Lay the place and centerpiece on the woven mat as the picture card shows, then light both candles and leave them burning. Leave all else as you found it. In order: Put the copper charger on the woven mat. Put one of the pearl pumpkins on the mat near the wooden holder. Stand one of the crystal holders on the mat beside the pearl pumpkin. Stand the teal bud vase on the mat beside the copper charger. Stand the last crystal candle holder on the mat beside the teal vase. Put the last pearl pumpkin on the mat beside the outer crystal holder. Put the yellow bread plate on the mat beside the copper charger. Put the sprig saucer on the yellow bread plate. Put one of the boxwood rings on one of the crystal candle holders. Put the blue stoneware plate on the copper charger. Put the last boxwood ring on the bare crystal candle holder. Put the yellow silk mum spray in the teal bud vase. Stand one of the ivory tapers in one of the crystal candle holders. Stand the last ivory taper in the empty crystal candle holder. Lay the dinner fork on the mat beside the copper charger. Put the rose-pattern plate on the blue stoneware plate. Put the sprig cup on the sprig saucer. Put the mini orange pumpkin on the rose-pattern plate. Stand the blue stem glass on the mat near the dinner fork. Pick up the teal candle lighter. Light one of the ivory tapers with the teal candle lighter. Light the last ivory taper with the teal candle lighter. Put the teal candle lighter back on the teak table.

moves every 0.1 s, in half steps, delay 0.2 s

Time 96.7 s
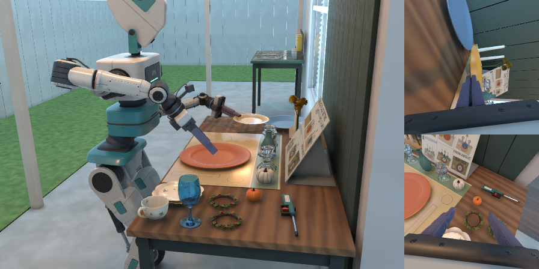C518 R507620577562577515523500403092e392552568 L545653787575527439521404483003e425643796

L397512457497520497500
L399512456497520497500
L404516456497520500500
L413516458497518500500e450494471
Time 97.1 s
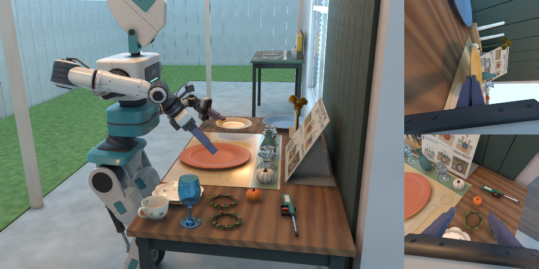C518 R507620577562577515523500403092e392552568 L522655778565527429518404480003e410641792

L433512466499512499500
L456508477499508499500
L478504488
hold
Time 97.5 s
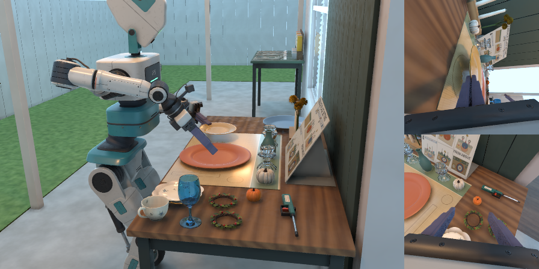C518 R507620577562577515523500403092e392552568 L506659770557527422516404478003e401639787

L500498500
L500498500497500497500
hold
hold
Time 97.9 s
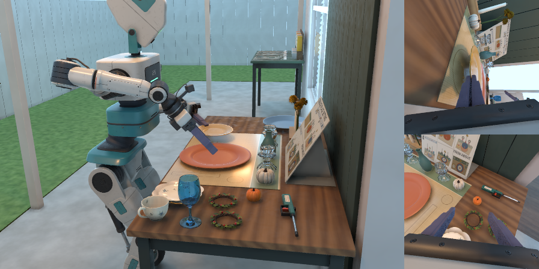C518 R507620577562577515523500403092e392552568 L504659769555527421515404478003e400639787

hold
hold
hold
L500496500
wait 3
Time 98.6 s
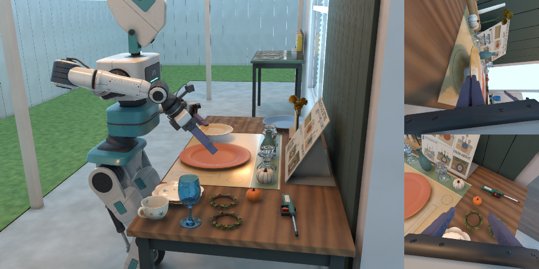C518 R507620577562577515523500403092e392552568 L504659769556526421515403479003e400639787

L503516500
L504532501
L503534500
L501528499500500500510
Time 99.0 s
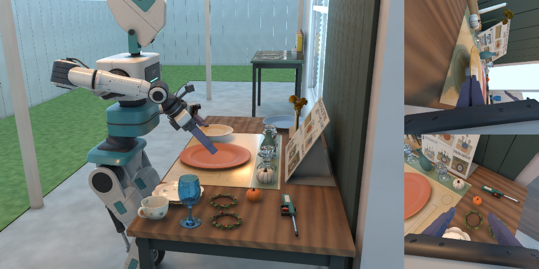C518 R507620577562577515523500403092e392552568 L505662769556526421515403479003e401640786

L501516499
hold
hold
hold
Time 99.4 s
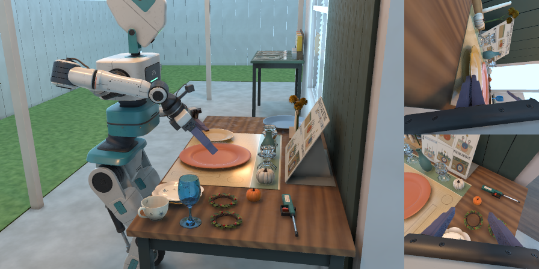C518 R507620577562577515523500403092e392552568 L505666769555526421515403478013e402641786

hold
L492500512
R500502500503500500460 L485500524
R503510500511502503460 L481500529
R506520500521504504460 L481498526
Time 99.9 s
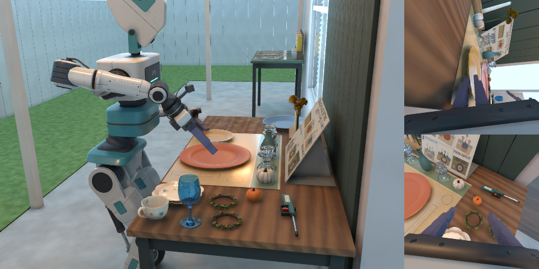C518 R507620577562577515523501403092e392552568 L504666771556526421515403479013e402640787

R501532499534508508500 L479492530
R493540502544512512460 L477486530
R479546505548516513460 L478476520510504496500
R469546506547520514466 L480470506521510490500
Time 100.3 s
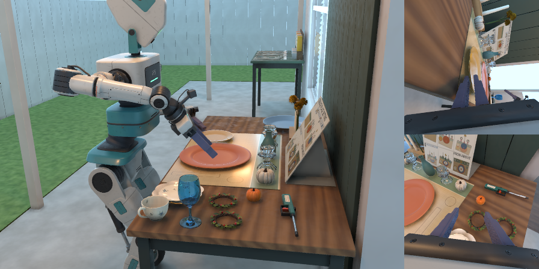C518 R508625577559576528518521404052e394562565 L499665777556526421515403479013e399638789

R469536506540518513500 L479458499531516482500
R469530506531516511500 L482448499540518475500e482482510
R473524505524514509500 L496446513546516472500e490486516
R473522505521512509500 L512448528547512471500e502486524
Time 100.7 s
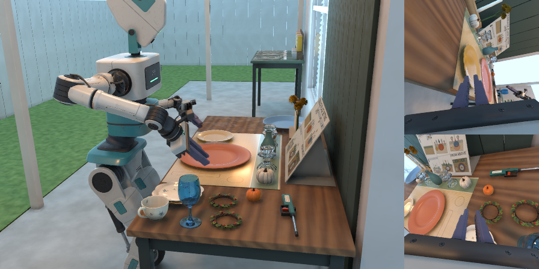C518 R502633578557570543504550414018e394564564 L495659779553533422506407464013e396635791

R463530509527516512500 L524454539546510472500e511488527
R452538510536522512500 L528460540540508475500
R442546511540526513500 L523470533531504479500
R437550514541530515500 L520478528524502484500
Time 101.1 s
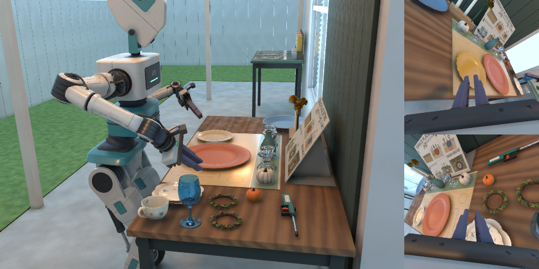C518 R494640580557564551488568428018e392562565 L497646785554551433481430431013e397631798

R435552516538530512500 L528472538526502481500
R438548513534530511500 L538464550535502478500
R451536511526524508500 L552456564543500472500
R468524508516516504500 L564454575547498471500
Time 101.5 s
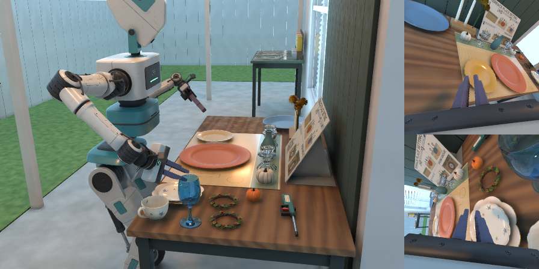C518 R480651582564554555468584456018e389561566 L503640793561556444470450418013e400630802

R485514505 L568456579545494473500
L564460575539490476500
R500500500 L549472558528492482500
R500500500501500501500 L535482539518494490500
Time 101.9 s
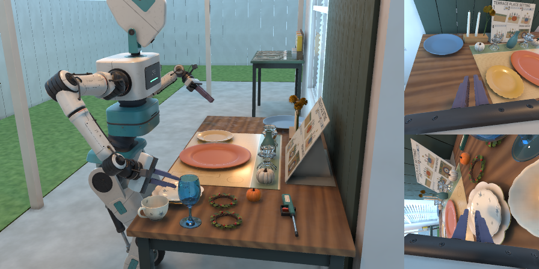C518 R474656584568550554462587469018e388562566 L515631807571559462466483408013e406628808

L517492519
R500500500
hold
hold
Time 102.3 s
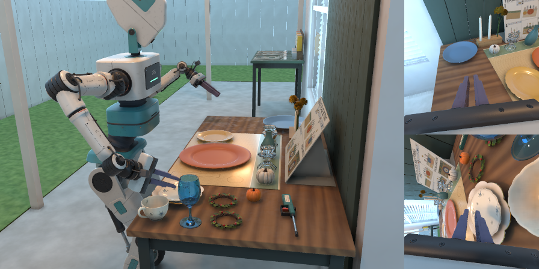C518 R474656584568550554461587469018e388562566 L523627817578557474469500405013e410627811

hold
hold
L500502500
hold
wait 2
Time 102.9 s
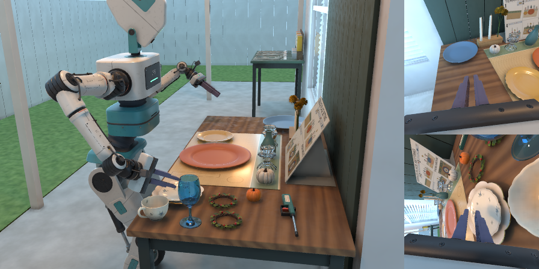C518 R474656584568550554461587469018e388562566 L523627817578557475469500405013e410627811

R522520518
R543542533
R537546530
R516538512
R496522496
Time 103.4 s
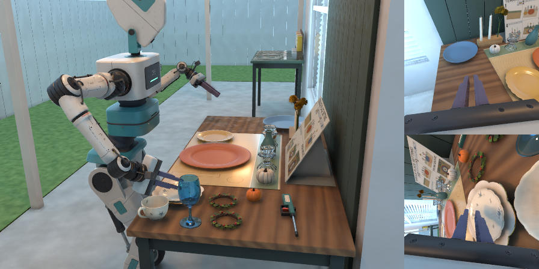C518 R480662588568550555461587469018e392569564 L523627817578557475469500405013e410627811

R481508485
R467506474
R461506471
R468506475
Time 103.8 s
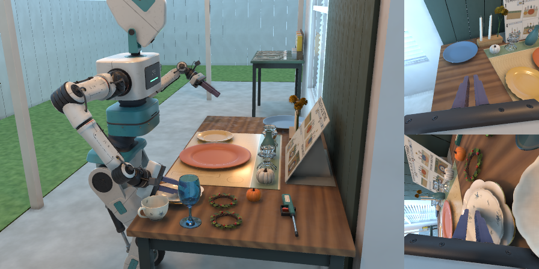C518 R479665587568549555462587469017e392570564 L523627817578557474469500405013e410627811

R474504481
R470488477
R461470468
R447458457
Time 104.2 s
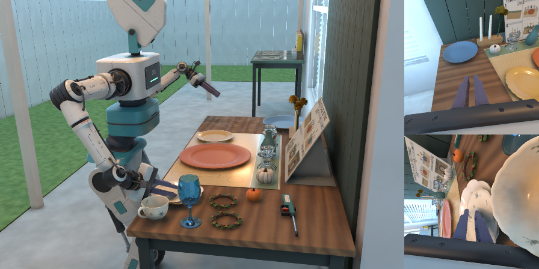C518 R473664583568549555462587470018e391567565 L523627817578557474469500405013e410627811

R431460448
R428476445
R437496451
R460518467501500499500
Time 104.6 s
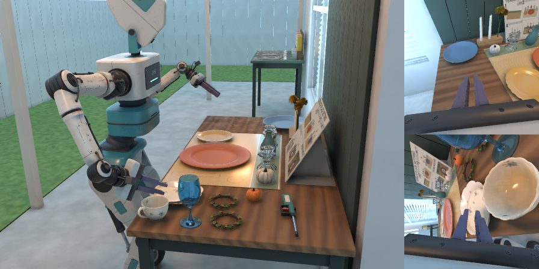C518 R460656572568550554461587469018e388559567 L523627817578557474469500405013e410627811

R483532486503500497500
R503528503503500497500
R517518514503500497500
R523512516501500496500
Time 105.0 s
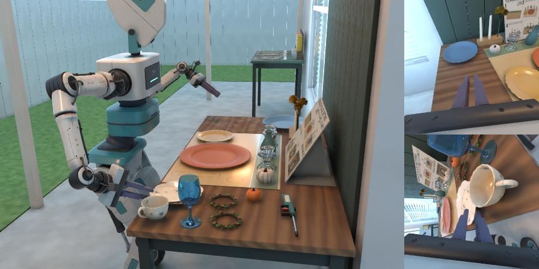C518 R453661567568548555462588470018e389565565 L523627817578557474469500405013e410627811

R520508517501500496482
R513504510
R509504505
hold
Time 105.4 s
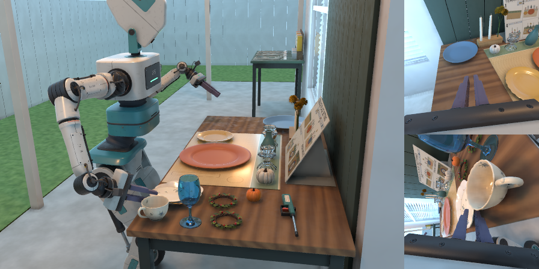C518 R457663570570546555465589471017e390567565 L523627817578557474469500405013e410627811

hold
hold
hold
hold
R499476501
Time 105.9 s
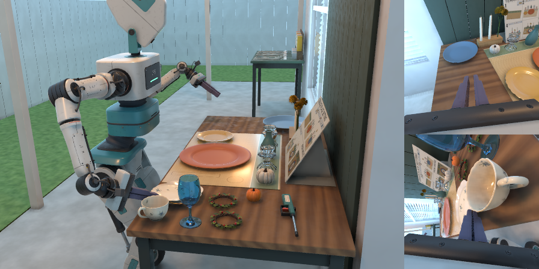C518 R458663570570546555464589471002e390567565 L523627817578557475469500405013e410627811

R500456506501498499500
R509456525501492499500
R520464552501484499500
R529470577501476499500
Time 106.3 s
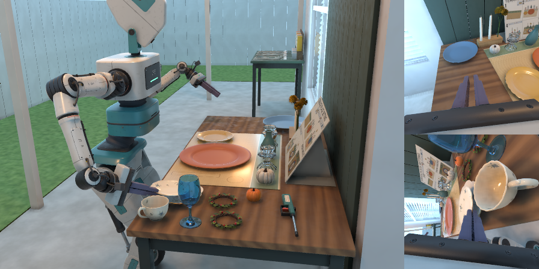C518 R458657573568546557465589471002e389562566 L523627817578557475469500405013e410627811

R533474595501472499500
R536476604501470499500
R536476604501470499500
R536478604501472499500
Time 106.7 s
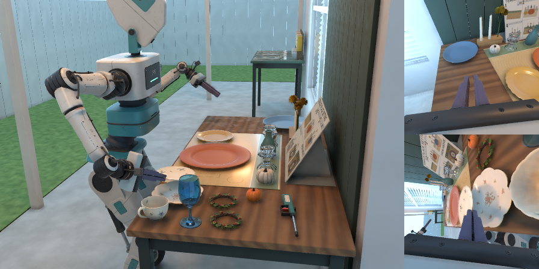C518 R465651592555546570472589464002e389559567 L523627817578557475469500405013e410627811

R536480604501474501500
R536486604501474501500
R536490604501476499500
R536494604503478497500
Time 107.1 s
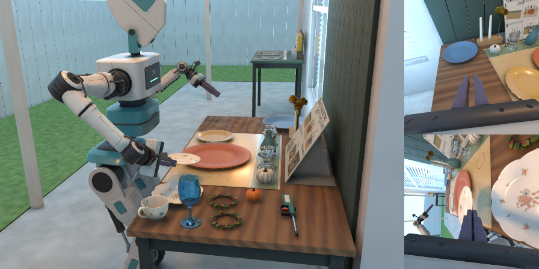C518 R473647615539546580479589459002e392564565 L523627817578557475469500405013e410627811

R538498602501480499500
R539504604501482499500
R538506602501484499500
R538508602500486500500
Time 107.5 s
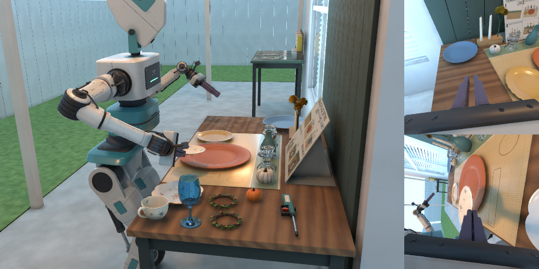C518 R481647638526546585487589456002e399581563 L523627817578557475469500405013e410627811

R539508601500486500500e571588515
R538510602503484500500e581580522
R538510602503484500500
R538510602500486500500
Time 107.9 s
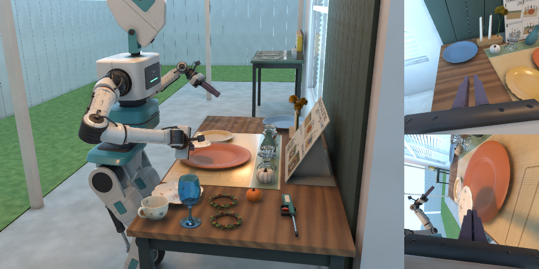C518 R489649661515545588493589455002e415601566 L523627817578557475469500405013e410627811

R538508602500486500500
R536508601500484500500
R538508600500484500500
R539508601501486499500
